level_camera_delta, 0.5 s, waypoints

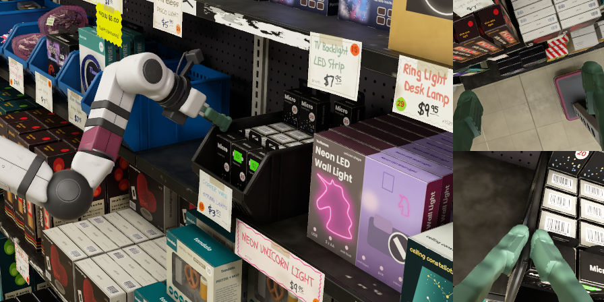R 0 469 1382, 67 57 47, 57 0 -82, 3. L -627 354 1728, 38 90 21, 51 -1 -86, 100. Camera 612, 1 36 93, 100 -2 0

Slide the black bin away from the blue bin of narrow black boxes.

R500502500500500500498 L500500499
